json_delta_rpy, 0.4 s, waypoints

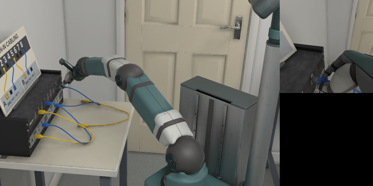R -98 -823 131, 40 -52 -75, -83 -55 -6, 2, tips 15 35 124, 16 59 125, 7 45 63. Base. Camera 920 618 949, -65 -61 -44, -69 72 1

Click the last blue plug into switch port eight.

{"arm": {"position": {"x": 3.5, "y": -0.4, "z": 1.3}, "rotation": {"roll": 0.1, "pitch": -0.2, "yaw": -0.1}, "grip": 0.01, "thumb": {"thumb_x": 2.4, "thumb_y": 20.2, "thumb_z": -7.9}, "index": {"index_x": 3.1, "index_y": -21.1, "index_z": -8.8}, "middle": {"middle_x": 0.0, "middle_y": 0.0, "middle_z": -0.1}}, "base": {"forward": 0.1, "left": 0.0, "turn_left": 0.0}}
